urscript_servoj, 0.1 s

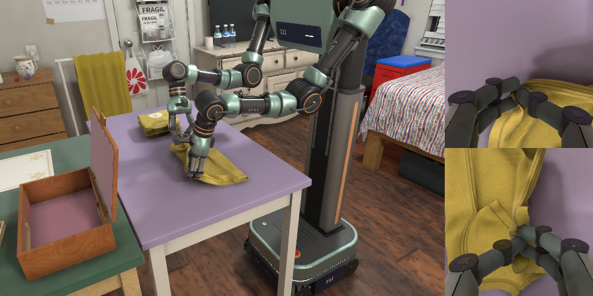R joints 22 -11 85 13 -99 8, 552 -75 81, 10 40 -91, 100 -4 9, 0, tips 0 -2 141, 12 7 145, -12 7 145. L joints 27 -11 74 3 -87 81, 606 105 48, 22 -22 -95, -25 -95 17, 0, tips 0 5 141, 12 -7 145, -12 -7 144. Torso joints 745. Base. Camera 914 889 563, -42 -78 -46, -87 49 -3
servoj([0.3840, -0.1867, 1.4799, 0.2290, -1.7334, 0.1329]) # right
rq_move(255) # right
set_thumb([0.000, -0.002, 0.141]) # right
set_index([0.012, 0.007, 0.145]) # right
set_middle([-0.012, 0.007, 0.145]) # right
servoj([0.4627, -0.1839, 1.2837, 0.0470, -1.5147, 1.4053]) # left
rq_move(255) # left
set_thumb([0.000, 0.005, 0.141]) # left
set_index([0.012, -0.007, 0.145]) # left
set_middle([-0.012, -0.007, 0.144]) # left
set_torso([0.745])
set_base([0.000, 0.000, 0.0000])

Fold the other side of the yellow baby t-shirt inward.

servoj([0.3772, -0.1874, 1.4849, 0.2297, -1.7271, 0.1299]) # right
set_thumb([0.000, 0.014, 0.131]) # right
set_index([0.012, -0.011, 0.136]) # right
set_middle([-0.012, -0.010, 0.136]) # right
servoj([0.3768, -0.1702, 1.4175, 0.0953, -1.4793, 1.4538]) # left
set_thumb([0.000, -0.012, 0.131]) # left
set_index([0.012, 0.009, 0.137]) # left
set_middle([-0.012, 0.007, 0.137]) # left
